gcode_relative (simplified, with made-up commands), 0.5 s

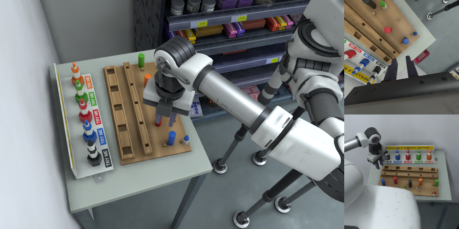R 627 22 166, 0 1 -100, -85 53 0, 24. Base. Camera 787 392 776, -25 -52 -82, -95 28 11

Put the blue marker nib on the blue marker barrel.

G91 G1 X-67.1 Y0.9 Z-67.0 A-0.3 B-0.4 C15.3 S23.6
